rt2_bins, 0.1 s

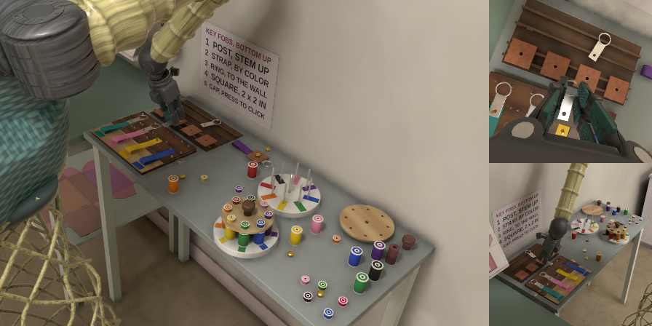R 686 108 71, 34 -4 -94, -9 -100 1, 20. Base. Camera -363 -900 905, 68 46 -57, 60 -79 7

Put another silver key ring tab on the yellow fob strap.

0 117 126 125 128 129 123 213 128 128 128
